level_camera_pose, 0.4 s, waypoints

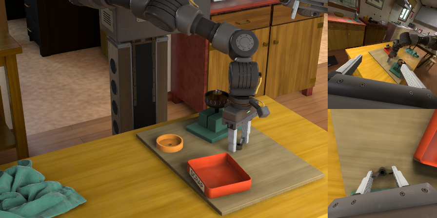R 211 782 1331, 0 100 0, -66 0 -75, 53. L 457 507 1615, -34 30 -89, -94 -11 32, 110. Base. Camera 812, 0 45 89, 100 0 0
R553695583500600500434500425053 L614627654466530411406489532110 B500500500

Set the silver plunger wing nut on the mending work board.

R553696583500600500435500424068 L614627654467530411406489532110
